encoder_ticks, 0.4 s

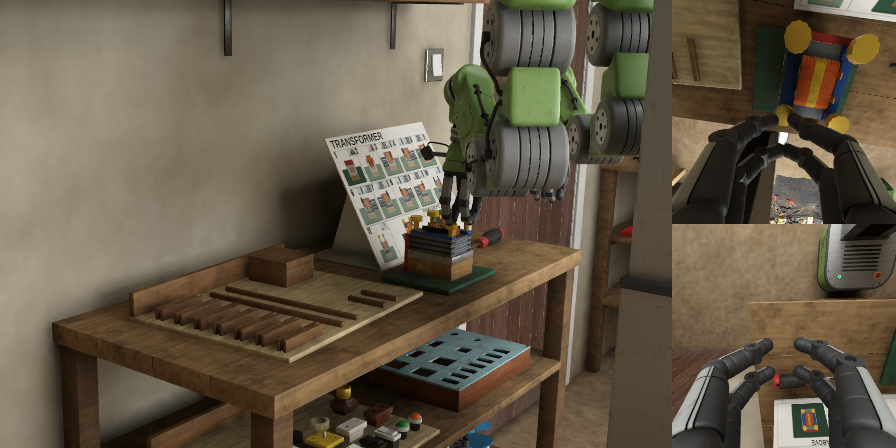R joints 51 -23 86 50 61 -149 -80, 332 -504 135, 0 0 -100, 0 100 0, 22, tips 18 -19 147, 18 19 147, -18 19 147, -18 -19 146. L joints -51 -11 73 54 69 -159 -143, 348 -128 139, 0 1 -100, 12 -99 -1, 9, tips 20 11 145, 18 -14 146, -18 -5 142, -18 5 143. Torso joints 764. Base. Camera -513 1476 536, 57 -79 -22, -81 -59 2
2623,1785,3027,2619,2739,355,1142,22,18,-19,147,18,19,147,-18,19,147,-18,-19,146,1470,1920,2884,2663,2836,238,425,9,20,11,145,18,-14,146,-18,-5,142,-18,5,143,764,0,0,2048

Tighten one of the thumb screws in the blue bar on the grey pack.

2623,1786,3026,2619,2739,355,1142,23,18,-20,146,18,20,147,-18,19,147,-18,-19,147,1470,1920,2882,2666,2837,238,421,22,19,20,147,18,-20,147,-18,-23,147,-18,24,147,764,0,0,2048
